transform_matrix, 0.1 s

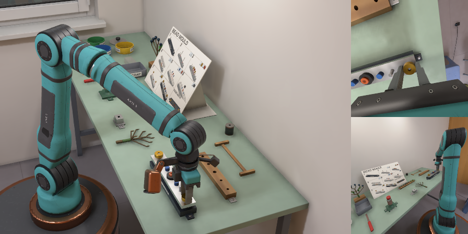R 467 -490 65, 0 0 -100, 5 -100 0, 31. Camera 130 -1571 1050, 23 82 -52, 97 -26 1
matrix: 0.999 0.054 0.002 0.467 0.054 -0.999 0.000 -0.490 0.002 0.000 -1.000 0.065; gripper: 0.031

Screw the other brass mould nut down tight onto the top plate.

matrix: 0.830 -0.558 -0.002 0.468 -0.558 -0.830 0.008 -0.490 -0.006 -0.005 -1.000 0.065; gripper: 0.028
